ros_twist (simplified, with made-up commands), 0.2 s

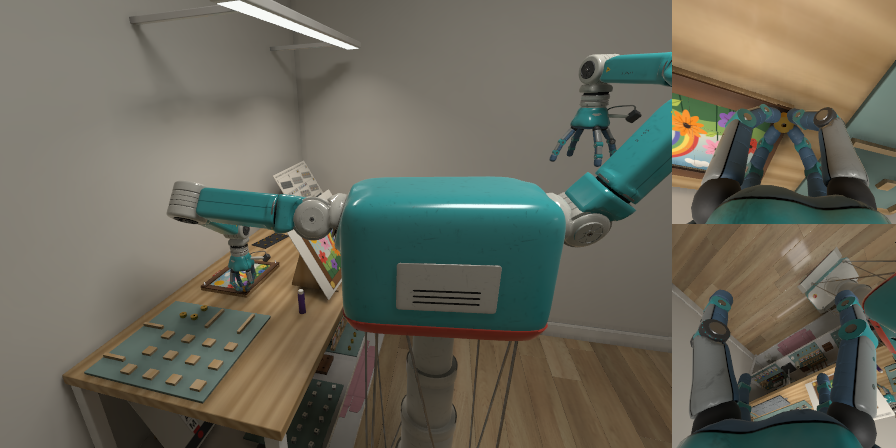R 278 -395 465, 0 0 -100, 0 100 0, 126, tips 0 -73 123, 72 0 123, 0 72 123, -72 0 123. L 265 600 37, -1 0 -100, -58 -81 0, 16, tips 0 14 122, 14 0 123, 0 -15 122, -15 0 122. Base. Camera -747 111 654, 93 15 -35, 14 -99 -4

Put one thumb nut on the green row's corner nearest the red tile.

right_twist: {linear: {x: 0.000, y: 0.000, z: 0.000}, angular: {x: 0.00, y: 0.00, z: 0.00}}
right_gripper: {position: 0.126}
right_thumb: {thumb_x: 0.000, thumb_y: 0.000, thumb_z: 0.000}
right_index: {index_x: 0.000, index_y: 0.000, index_z: 0.000}
right_middle: {middle_x: 0.000, middle_y: 0.000, middle_z: 0.000}
right_ring: {ring_x: 0.000, ring_y: 0.000, ring_z: 0.000}
left_twist: {linear: {x: -0.002, y: 0.000, z: -0.001}, angular: {x: 0.00, y: 0.00, z: -2.01}}
left_gripper: {position: 0.001}
left_thumb: {thumb_x: 0.000, thumb_y: 0.000, thumb_z: 0.000}
left_index: {index_x: 0.000, index_y: 0.000, index_z: 0.000}
left_middle: {middle_x: 0.000, middle_y: 0.000, middle_z: 0.000}
left_ring: {ring_x: 0.000, ring_y: 0.000, ring_z: 0.000}
cmd_vel: {linear: {x: 0.000, y: 0.000}, angular: {z: 0.00}}
